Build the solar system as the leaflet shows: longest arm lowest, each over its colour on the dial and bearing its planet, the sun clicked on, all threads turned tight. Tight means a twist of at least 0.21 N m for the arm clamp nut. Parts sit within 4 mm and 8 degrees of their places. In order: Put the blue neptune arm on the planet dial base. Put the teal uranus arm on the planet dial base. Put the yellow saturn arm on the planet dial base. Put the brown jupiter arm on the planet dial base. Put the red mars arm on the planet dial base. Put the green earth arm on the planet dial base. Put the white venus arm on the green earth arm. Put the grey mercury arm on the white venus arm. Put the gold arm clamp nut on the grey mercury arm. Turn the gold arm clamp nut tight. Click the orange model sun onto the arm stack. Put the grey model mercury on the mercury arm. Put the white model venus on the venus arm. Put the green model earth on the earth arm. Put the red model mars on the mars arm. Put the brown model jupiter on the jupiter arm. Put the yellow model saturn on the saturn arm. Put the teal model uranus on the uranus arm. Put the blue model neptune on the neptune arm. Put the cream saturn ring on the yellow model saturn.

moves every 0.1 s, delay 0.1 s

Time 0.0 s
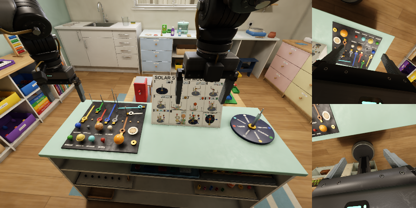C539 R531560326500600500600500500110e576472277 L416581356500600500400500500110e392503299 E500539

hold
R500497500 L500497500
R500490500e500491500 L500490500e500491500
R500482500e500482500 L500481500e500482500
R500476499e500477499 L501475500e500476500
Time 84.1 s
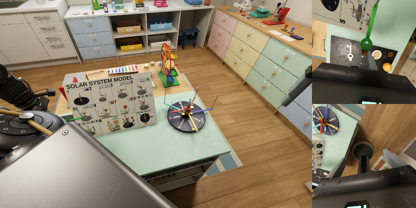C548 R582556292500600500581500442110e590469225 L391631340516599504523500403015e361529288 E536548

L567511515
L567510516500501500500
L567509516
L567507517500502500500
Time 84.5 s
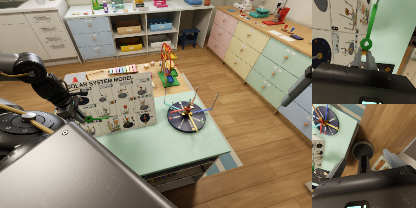C548 R582556292500600500581500442110e590469226 L418635346517599503515500401015e365538310 E536548

L567503516500503500500
L565497516501505500500
L565490516501508500500
L563483516500510500500e551523549
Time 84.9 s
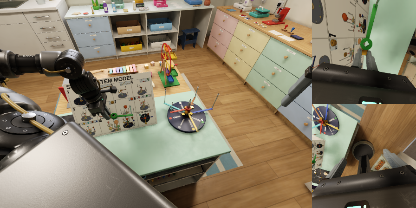C548 R582556292500600500581500442110e590469225 L446637353517599502511500401015e379554334 E536548

L563478516500511500500e556510546
L562476517500512500500e560494543
L561478516500513500500e560483538
L562483518500513500500e561477532
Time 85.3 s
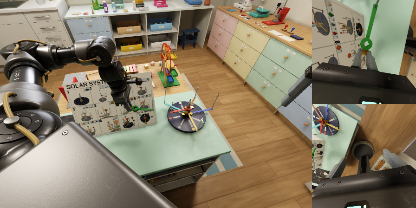C548 R582556292500600500581500442110e590469225 L472629360517598499495500400015e402559353 E536548

Re501499501 L564489518500513500500e563473526
L565496519501513499500e566470519
L565500520501513499500e566469514
L564501521501512499500e569474508
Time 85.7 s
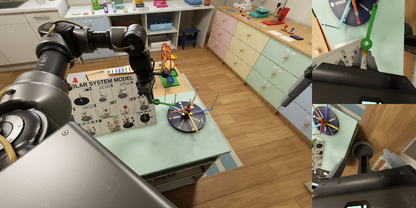C548 R582556292500600500581500442110e590469226 L499624367517599496476500403015e428548364 E536548

L565501521501513499500
L562504520501512499500
L558504519500512499500
L547507515500510500500
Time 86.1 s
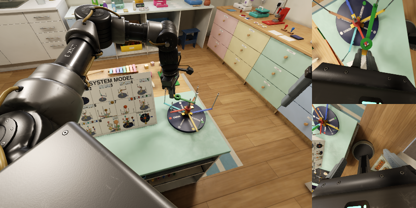C548 R582556292500600500581500442110e590469226 L525624376516599493459500409015e456541367 E536548

L534508511500507500500
L520508506500504499500
L508507503
hold
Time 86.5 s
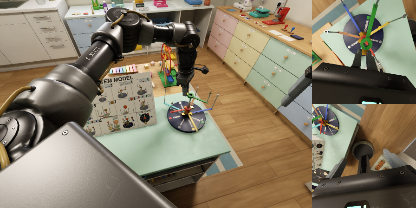C548 R582556292500600500581500442110e590469226 L540627381515599491449500414015e475542364 E536548

hold
L500500499
hold
hold
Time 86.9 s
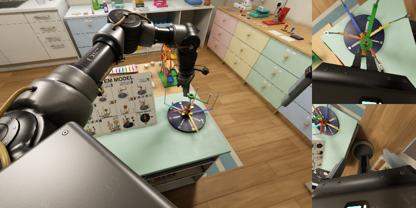C548 R582556292500600500581500442110e590469225 L541628382515598491449500414015e476543364 E536548

hold
L500503500
L500506500
L500513499
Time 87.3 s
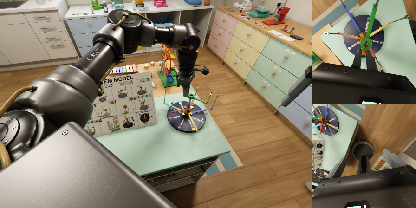C548 R582556292500600500581500442110e590469226 L541628382515598491449500414015e476543364 E536548

L500519499
L500523499
L500524500
L500524500
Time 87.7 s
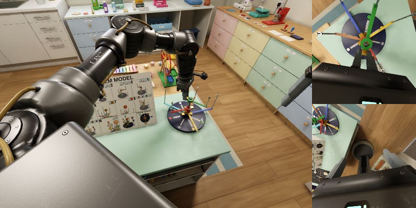C548 R582556292500600500581500442110e590469226 L541636381515598491449500414015e477548364 E536548

L500525500
L500523500
L500520500
L500513500
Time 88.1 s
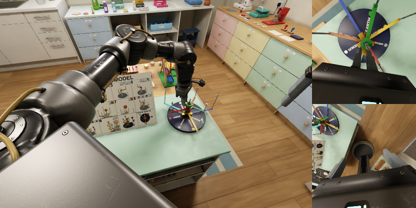C548 R582556292500600500581500442110e590469226 L541646381515598491449500414015e478554363 E536548

L500506500
L500501500
hold
hold
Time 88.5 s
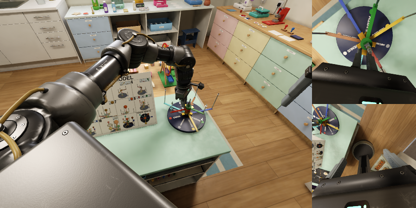C548 R582556292500600500581500442110e590469226 L541649381515598491449500414015e479557363 E536548

L500501500500500500512
hold
hold
hold
hold
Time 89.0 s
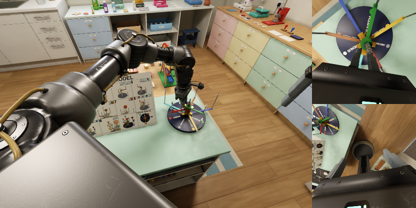C548 R582556292500600500581500442110e590469226 L541649381516598491449501414027e478557363 E536548

L500495499
L500489499
L499478500
L498467499
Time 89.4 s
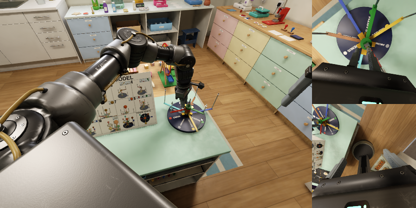C548 R582556292500600500581500442110e590469225 L541647381516598491449501414027e478556363 E536548

L491460497
L481458494500499500500
L467465489500498501500
L454475485500498501500
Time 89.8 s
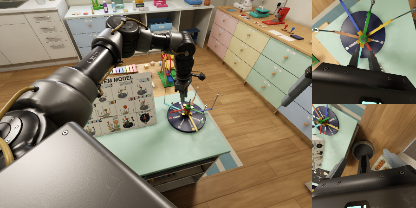C548 R582556292500600500581500442110e590469226 L537632380516598492450501414027e471546365 E536548

L444484481499497501500
L438490480499497501500
L436494479500497501500e436495496
L435496479500497501500
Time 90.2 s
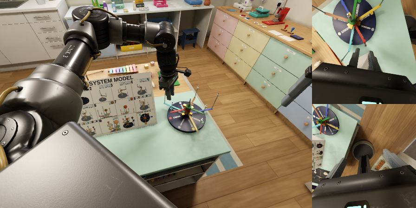C548 R582556292500600500581500442110e590469225 L516624373515599493453501412027e448542367 E536548

L436499479500497502500
L436503480500497502500
L436510480499497502500
L436515481499496502500
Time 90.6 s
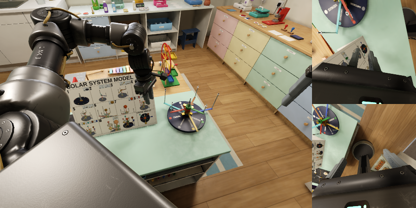C548 R582556292500600500581500442110e590469226 L490623365514599495457501410027e422542362 E536548

L438520482
L439524483500497501500
L441523483500496501500
L439520483500495501500
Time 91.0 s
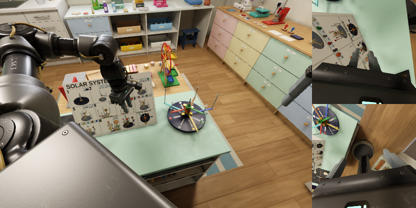C548 R582556292500600500581500442110e590469225 L464631357513599495461500408027e398549351 E536548

L438512484500494501500
L437505484500491501500
L437499484500488501500
L437494484500486501500e460504437
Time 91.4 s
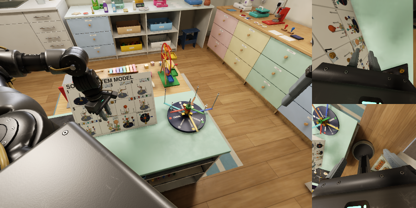C548 R582556292500600500581500442110e590469225 L438637350512599496470500405027e376555331 E536548

Re501500501 L437493485500485501500e467490438
Re501501501 L436495486500484501500e474475442
L436501488500483502500e483467450
L438508489500484502500e488472457
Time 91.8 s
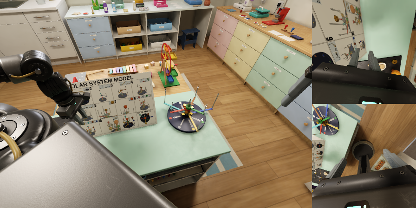C548 R582556292500600500581500442110e591469226 L412635344512599499491500400027e362552305 E536548

L439517490500485502500
L439523492500485502500
L439527494500484501500
L441528497500485501500e497509487
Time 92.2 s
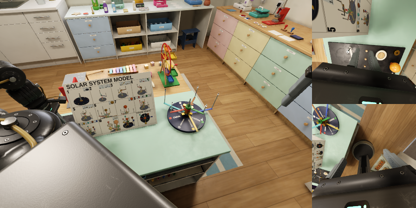C548 R582556292500600500581500442110e590469226 L386641340510599501514499401027e358544290 E536548

L445529502500485501500e498514496
L452528508501486501500
L464525511501489501500
L476521511500492501500
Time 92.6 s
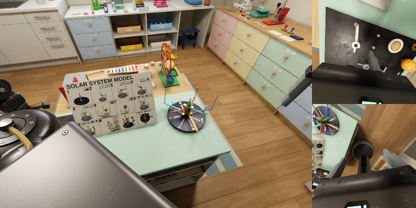C548 R582556292500600500581500442110e591469226 L363653341509600503535499406027e358548288 E536548

L488514508
L496509504500498501500
hold
hold
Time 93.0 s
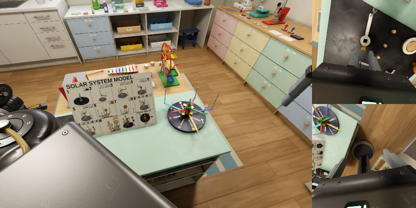C548 R582556292500600500581500442110e591469225 L356660343508600503542499409027e359552293 E536548

hold
L500500500
hold
L500502500
L500506500
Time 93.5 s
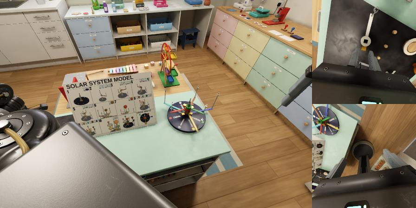C548 R582556292500600500581500442110e590469225 L356660344508600503542500409027e359552293 E536548

L501511501
L501516501e502510505
L500517501e502512504
L500512501e501509504
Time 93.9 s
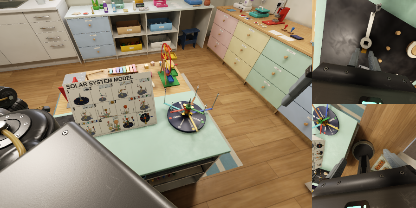C548 R582556292500600500581500442110e590469225 L356665344508600503542500409027e359554295 E536548

L500507500e501503504
Le500502501
L500500499
hold
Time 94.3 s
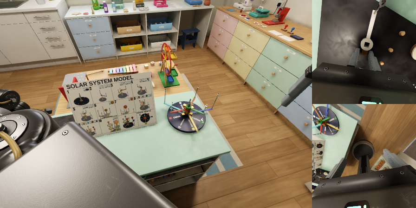C548 R582556292500600500581500442110e590469226 L356668344508600503542500409027e359557296 E536548

L500500500500500500480
L500500500
hold
hold
